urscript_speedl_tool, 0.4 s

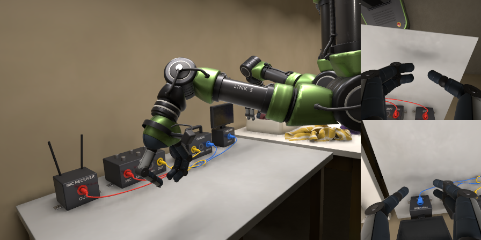R 336 214 1155, -11 99 0, -70 -8 -71, 50, tips 0 -34 146, 12 33 147, -12 33 147. L -48 233 516, 0 100 0, -72 0 -69, 24, tips 0 21 130, 12 -20 130, -12 -20 131. Base. Camera 385, -1 18 98, 100 7 0

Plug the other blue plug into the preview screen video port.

halt
